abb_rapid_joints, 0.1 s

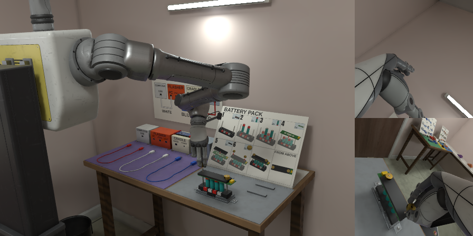R joints 59 51 -82 105 93 -99 -140, 482 -279 128, -1 0 -100, -89 -45 1, 13, tips 16 36 134, 25 66 135, 6 65 135, -11 46 60. L joints -4 47 2 141 -28 -38 146, 514 351 608, 81 -56 17, -47 -80 -36, 104, tips 9 10 133, 25 -112 135, 7 -113 135, -11 -113 131. Torso joints 889. Base. Camera -581 -920 662, 79 56 -27, 56 -82 -6
T_ROB_R: MoveAbsJ [59.1,50.7,-82.5,104.8,93.2,-99.2,-139.7], vmax, fine, tool0;
T_ROB_R: g_MoveTo 13.3;
T_ROB_R: Set_thumb [16.2,35.8,133.8];
T_ROB_R: Set_index [25.3,65.5,135.2];
T_ROB_R: Set_middle [6.2,65.0,134.9];
T_ROB_R: Set_ring [-10.8,46.4,60.4];
T_ROB_L: MoveAbsJ [-4.2,46.6,2.1,141.3,-28.0,-37.7,145.5], vmax, fine, tool0;
T_ROB_L: g_MoveTo 103.7;
T_ROB_L: Set_thumb [8.8,9.9,133.1];
T_ROB_L: Set_index [24.9,-112.5,134.8];
T_ROB_L: Set_middle [6.5,-112.5,135.3];
T_ROB_L: Set_ring [-11.4,-113.2,131.3];
Set_torso [889.5];
Set_base [0.0,0.0,0.0];

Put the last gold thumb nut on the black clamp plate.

T_ROB_R: MoveAbsJ [58.9,50.2,-82.6,104.1,93.1,-99.2,-140.0], vmax, fine, tool0;
T_ROB_R: g_MoveTo 0.6;
T_ROB_R: Set_thumb [13.2,47.8,129.8];
T_ROB_R: Set_index [24.8,59.0,133.1];
T_ROB_R: Set_middle [6.1,59.9,132.8];
T_ROB_R: Set_ring [-10.8,46.5,60.4];
